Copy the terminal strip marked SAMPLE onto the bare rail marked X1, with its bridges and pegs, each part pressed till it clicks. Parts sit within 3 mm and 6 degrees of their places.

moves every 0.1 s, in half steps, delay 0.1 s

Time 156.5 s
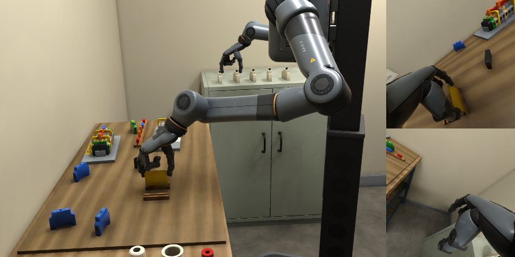C518 R545593730500600500407500536047t516503623i527589625m506544575r487540567e646556681 L472620508500600497599501515036t516490623i527418625m506456571r487459563e580560480

Lm500500497r500500497
Lm500500497r500500497
hold
L498496498m500500497r500499497
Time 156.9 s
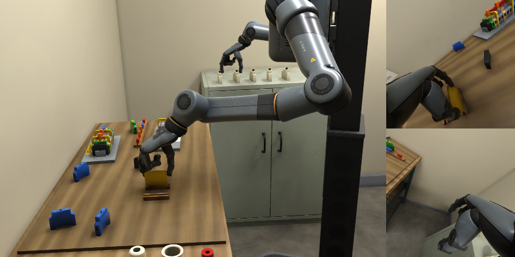C518 R545593730500600500407500536047t516503623i527589625m506544575r487540567e646556681 L472620508500600497599501514033t514488623i526421625m506456567r487459559e580560480

L498476500
L498452506
L500436534t502486499i499513498m500499498r500499499
L501434566500500500500t500490499i499510498e472502496
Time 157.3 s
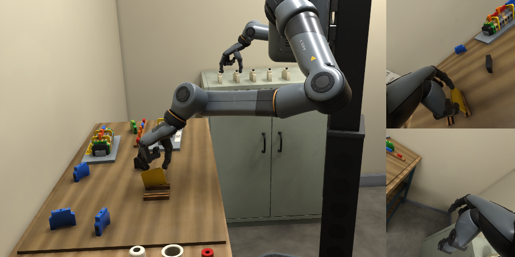C518 R545593729500600500407500536047t516503623i527589625m506544575r487540567e646556681 L472612511500600497599501515016t517476622i526431624m506456565r487458557e579559478

L499444592t500491499i499509498r500499499
L499460600502502498500t499503501i500497502m500501511r500502510
L497478566t499502502i500497503
L498492524t500501501i500498502
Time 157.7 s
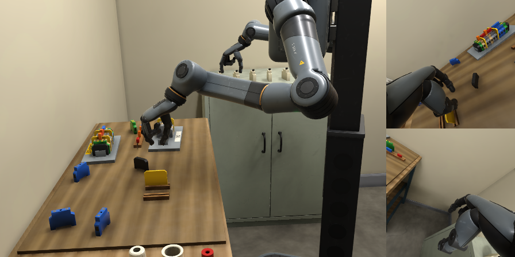C518 R545594730500600500407500536047t516503623i527589625m506544575r487540567e646556681 L472602529500600498599500514010t517472623i525435625m506457572r487460564e570563481

L502500502500500500500t500497501i499504501
Lt500495500i499506500
Lt500496500i499506500
Lt500495500i499507499
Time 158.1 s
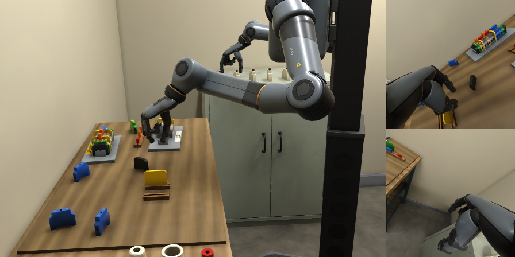C518 R545593729500600500407500536047t516503623i527589625m506544575r487540567e646556681 L472602529500600498599500514003t517468623i525440625m506456575r487460566e570563481

Lt500496500i499506500
L500500500t500496500i499506500
Lt500496500i499505500
Lt500496500i500504499
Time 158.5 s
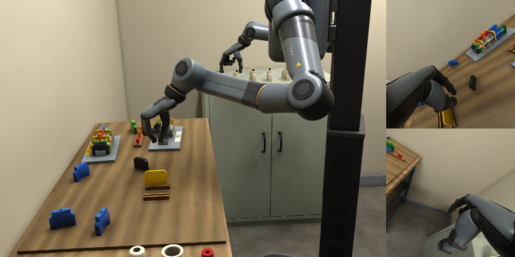C518 R545593730500600500407500536047t516503623i527589625m506544575r487540567e646556681 L472602529500600498599500514000t517464624i524447625m506456575r487460566e570563481

Lt500496500
Lt500495500
L500500498t500499500
L500496480t500510501i501490502
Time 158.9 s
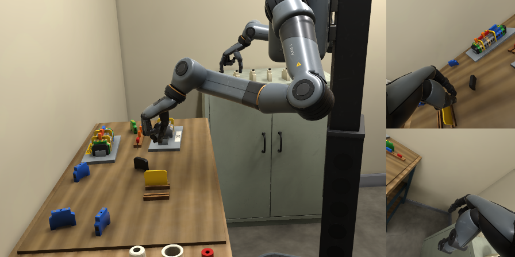C518 R545593730500600500407500536047t516503623i527589625m506544575r487540567e646556681 L472602529500600498599500514000t517460624i524448625m506456575r487460566e570563481

L498492460t500529502i503471503
L499498438502500500500t500540500i504459500
L499510426t500533498i503466498
L499526426502498500500
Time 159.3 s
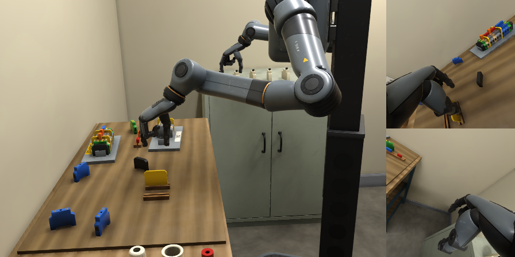C518 R545593730500600500407500536047t516503623i527589625m506544575r487540567e646556681 L472602517500600499599500514046t517496625i527411626m506456575r487460566e576559478

L499538438
L498538462
L498532482500500502500
L500520494
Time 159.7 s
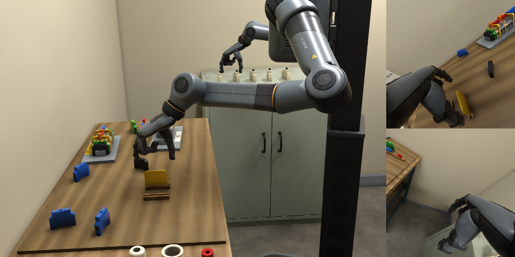C518 R545593729500600500407500536047t516503623i527589625m506544575r487540567e646556681 L471610508500600500599500514056t516503623i528404625m506456575r487460566e580558478

hold
hold
hold
L500514500t500493500i499505500
L500528498498498498500
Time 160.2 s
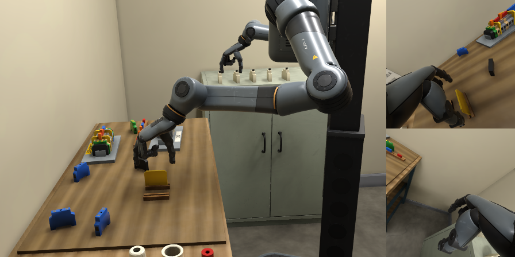C518 R545593730500600500407500536047t516503623i527589625m506544575r487540567e646556681 L471611508500600500599500514056t516503623i528404625m506456575r487460566e580558479

L500534498t500493500i499505500
L500530500498500500500t500494500i499505500e498506504
L500528500t500494500i499505500e498504504
L500522500t500494500i499505500e500506506
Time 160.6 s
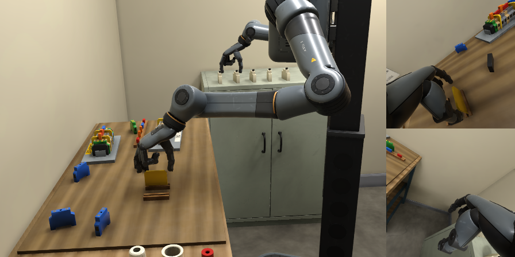C518 R545593730500600500407500536047t516503623i527589625m506544575r487540567e646556681 L471618508501600498599500515044t517494623i527411625m506456575r487460566e580560480

L500514500t500495500i499505500e500504504
Lt500501500i500501500
Lt501496500i500504500m500500499
Lt501491500i499509500m500500497r500500497
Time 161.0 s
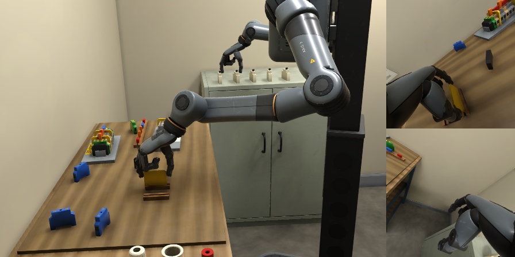C518 R545593730500600500407500536047t516503623i527589625m506544575r487540567e646556681 L471620508500600498599500515039t517491623i527414625m506456574r487460566e579561480

Lt501486500i499513500
Lm500500497r500500497
Lt501486499i499513499m500500497r500500497
Lt501487499m500500497r500500497
Lm500500497r500500497
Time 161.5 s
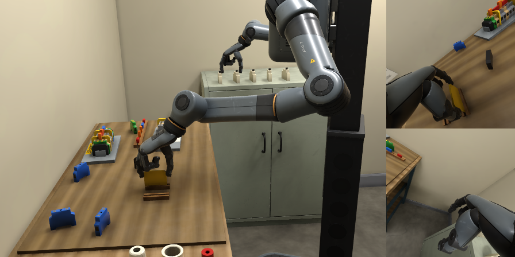C518 R545593730500600500407500536047t516503623i527589625m506544575r487540567e646556681 L471620508500600498599500515037t516489624i527415625m506456570r487460562e580561480

Lm500500497r500500497
L500498500
L500476502t502487499i499513499m500500497r500499497
L500452508
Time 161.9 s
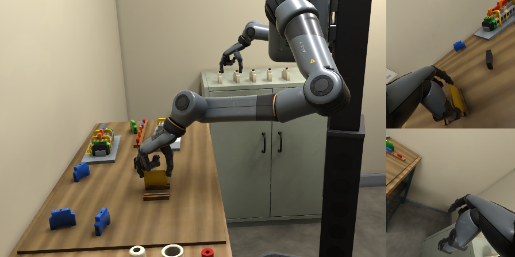C518 R545593730500600500407500536047t516503623i527589625m506544575r487540567e646556681 L471620508501600498599500515037t516490624i527415625m506456567r487460559e580560480

L500436536m500500497
L499434566m500499498r500499499
L499444590
L499456604500502500500e450526515
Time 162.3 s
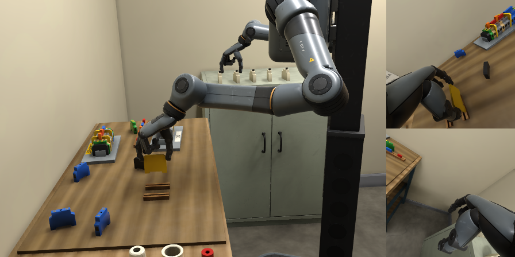C518 R545593729500600500407500536047t516503623i527589625m506544575r487540567e646556681 L471607517500600498599500515038t516490624i527415625m506455564r487458557e575562480

L499468610e442532523
L499476610502502500500e436536533
L499480610e434538541
L499484612
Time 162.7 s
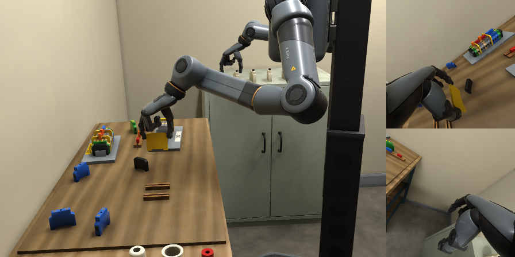C518 R545593729500600500407500536047t516503623i527589625m506544575r487540567e646556681 L471600540500600498599500514038t516490624i527415625m506455564r487458557e562569487

L499488612502502500500
L499492614
L499494614
L499496612502502498500e439522575
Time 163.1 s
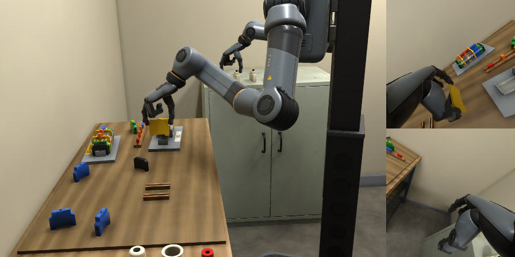C518 R545593730500600500407500536047t516503623i527589625m506544575r487540567e646556681 L471598565500600499599500513038t516490624i527415625m506455564r487458557e548577502

L501498612
L501502612502502500500
L499506608
L499512596500502500500
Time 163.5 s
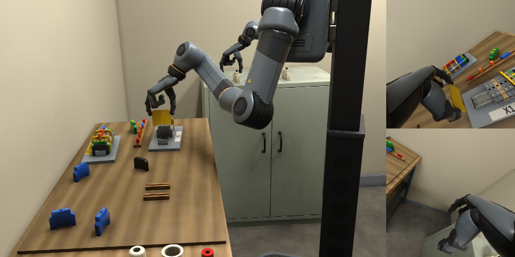C518 R545593729500600500407500536047t516503623i527589625m506544575r487540567e646556681 L471598589500600500599500512038t516490624i527415625m506455564r487458557e537580520

L499522562
L500530530502502500500
L500522506
L502508498
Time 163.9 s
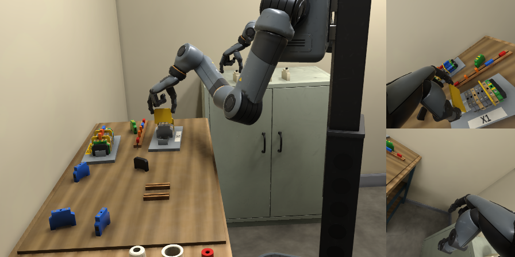C518 R545594730500600500407500536047t516503623i527589625m506544575r487540567e646556681 L471603601500600500599500511038t516490624i527415625m506455564r487458557e536580526

hold
L500500500
hold
hold
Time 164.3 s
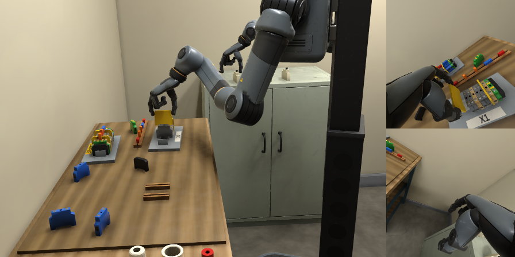C518 R545593730500600500407500536047t516503623i527589625m506544575r487540567e646556681 L471603601500600500599500511038t516490624i527415625m506455564r487458557e536580526

L500516502500498502500t503487499r500499500e498498496
L500534504500496502500
L500544504
L500542504
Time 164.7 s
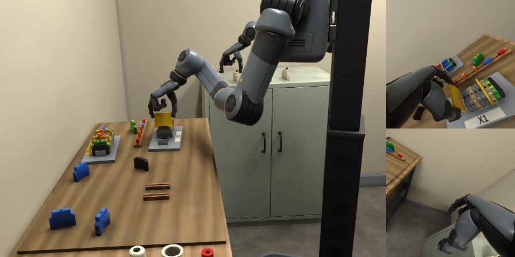C518 R545593729500600500407500536047t516503623i527589625m506544575r487540567e646556681 L471608601499600500599501513038t517490624i527415625m506455564r486457557e537581525

L500536504
L502526506
L502522504
L500518502
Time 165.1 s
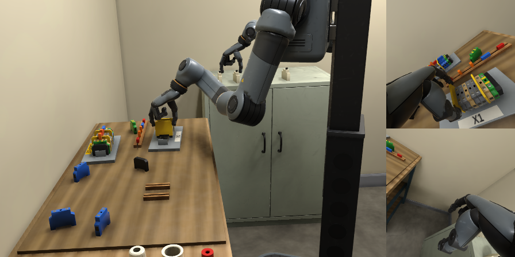C518 R545593729500600500407500536047t516503623i527589625m506544575r487540567e646556681 L471615602499600500599501513038t516490623i527415625m506455564r486457557e538581525

hold
L500504502
hold
hold
L500502500t503490500i499510500
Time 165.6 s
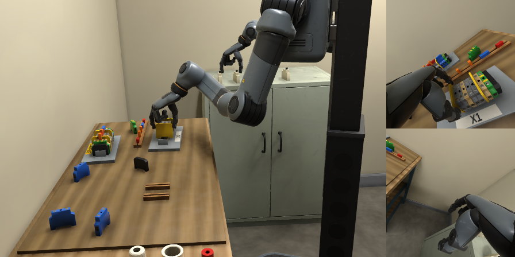C518 R545593729500600500407500536047t516503623i527589625m506544575r487540567e646556681 L471616602499600500599501513038t515490623i527415625m506455564r486457557e538581525

L500500500t501497500i500503500
Lt500501500i500499500
L500498502t500501500i500499500
L500486500t500502500i500499500
L500474500t500502500i500498500
L500468500t501507500i501495500m500500502r500501502
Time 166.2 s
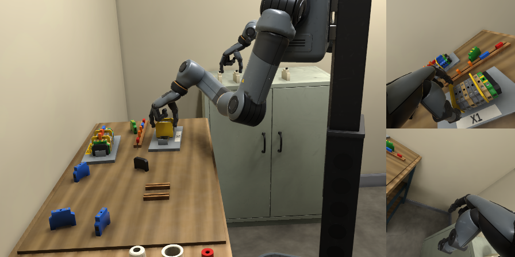C518 R545593730500600500407500536047t516503623i527589625m506544575r487540567e646556681 L471613602499600500599501513042t515492623i527412625m506455564r486457557e538581526

L502468500m500501505r500501505
L516478498t501505500i500497500m500502507r500503507e498500496
L530490498m500501507r500502507
L536498498t501501500m500500506
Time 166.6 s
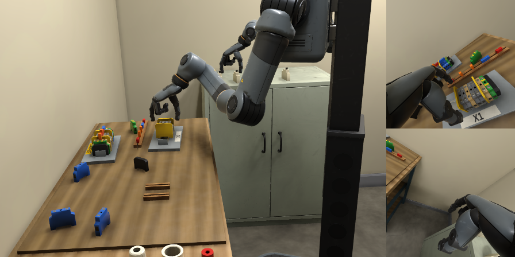C518 R545594730500600500407500536047t516503623i527589625m506544575r487540567e646556681 L474609602499600500599501513049t516498623i528408625m506457571r487460563e538581525

L534498500t501501500r500500503
L534500500
L530502498m500500501
L518506498
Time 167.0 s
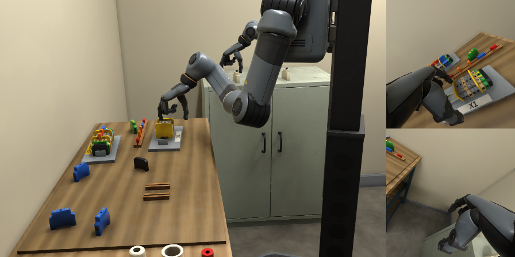C518 R545593730500600500407500536047t516503623i527589625m506544575r487540567e646556681 L481609602499600500599501513050t517499623i528408625m506456574r487460566e542582524

L506510500
L500512500
L500512500
L504516498
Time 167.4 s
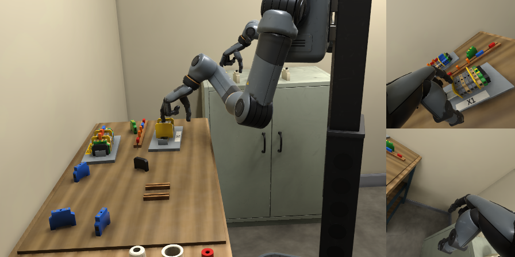C518 R545593730500600500407500536047t516503623i527589625m506544575r487540567e646556681 L482611602499600500599501513050t517499623i528408625m506456575r487460566e543583524

L506520498
L508526498i500502500
L506532498
Li500505501
